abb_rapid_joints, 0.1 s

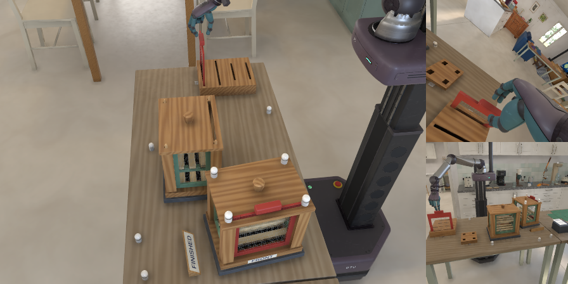R joints 61 81 43 50 -20 32 -46, 622 -424 1081, 0 0 -100, 100 -1 0, 33, tips 15 22 124, 24 70 126, 6 71 126, -10 41 66, -21 39 60. Torso joints 979. Base. Camera 738 1017 1915, -8 -69 -72, -99 11 0
MoveAbsJ [61.4,81.0,42.9,50.1,-19.9,31.9,-45.8], vmax, fine, tool0;
g_MoveTo 32.9;
Set_thumb [14.7,22.3,124.4];
Set_index [23.8,69.9,125.6];
Set_middle [6.0,70.7,125.7];
Set_ring [-9.6,40.7,65.6];
Set_little [-21.3,38.6,59.9];
Set_torso [978.5];
Set_base [0.0,0.0,0.0];

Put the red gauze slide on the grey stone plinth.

MoveAbsJ [61.0,83.4,42.9,48.9,-20.0,31.0,-47.0], vmax, fine, tool0;
g_MoveTo 21.0;
Set_thumb [15.7,33.3,122.4];
Set_index [22.8,63.9,124.6];
Set_middle [6.0,64.7,123.6];
Set_ring [-9.6,40.7,63.6];
Set_little [-21.3,39.6,57.9];
Set_base [0.2,-0.2,0.0];
